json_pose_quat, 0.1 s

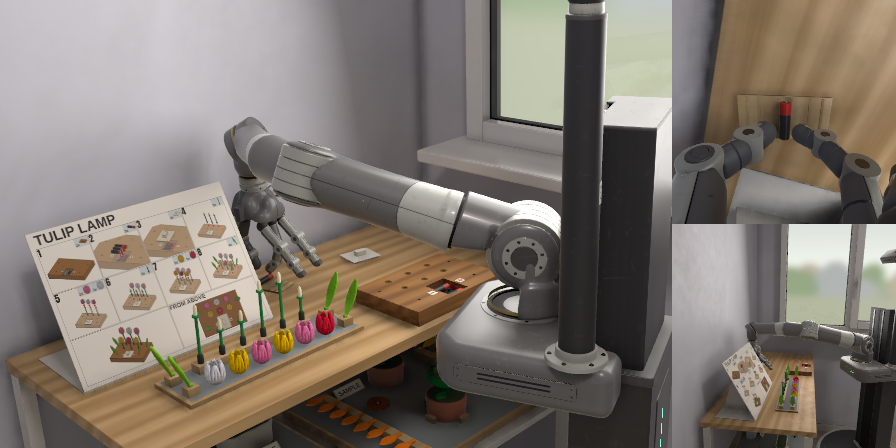R 722 -236 855, 0 -5 -100, -99 10 -1, 16, tips 0 -21 176, 30 125 157, 0 18 178, -30 124 157. Base. Camera -342 1381 1608, 45 -83 -33, -89 -46 -6
{"arm": {"position": [0.722, -0.236, 0.855], "rotation": [0.016, 0.670, -0.742, 0.020], "gripper": 0.016, "thumb": [0.000, -0.021, 0.176], "index": [0.030, 0.125, 0.157], "middle": [0.000, 0.018, 0.178], "ring": [-0.030, 0.124, 0.157]}, "base": [0.000, 0.000, 0.000]}

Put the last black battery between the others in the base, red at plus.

{"arm": {"position": [0.722, -0.236, 0.852], "rotation": [0.015, 0.672, -0.740, 0.022], "gripper": 0.015, "thumb": [0.000, -0.020, 0.176]}}
